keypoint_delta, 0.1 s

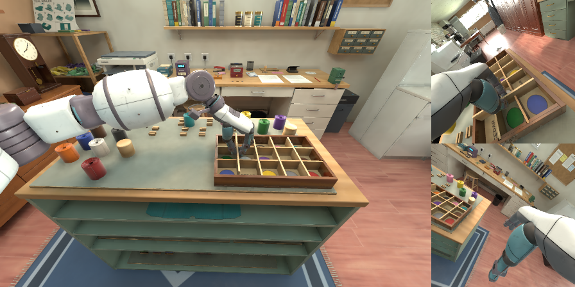R 579 95 210, 0 100 0, 7 0 100, 119, tips 21 -14 152, 30 130 154, 6 130 155. L 77 364 431, 6 100 0, -99 6 9, 0, tips 21 -47 153, 30 -67 155, 5 -67 155. Base. Head 4 38. Camera 431, 0 61 79, 100 0 0

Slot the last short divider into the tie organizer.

Rt500500500i500500500 L500506501504499499495499500t500489497i500506498m500504498 B500500500 E499500
